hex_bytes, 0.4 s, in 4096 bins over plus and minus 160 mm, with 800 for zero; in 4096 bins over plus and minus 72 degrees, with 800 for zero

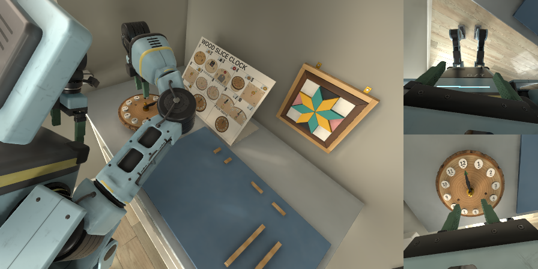R -174 473 650, 0 100 0, 62 0 -78, 47. L -329 449 392, -17 93 -34, 80 -8 -59, 110. Base. Camera 624, 9 73 68, 99 -12 0

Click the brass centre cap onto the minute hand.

64480B5918047FF80002D800800800800800800000800800800
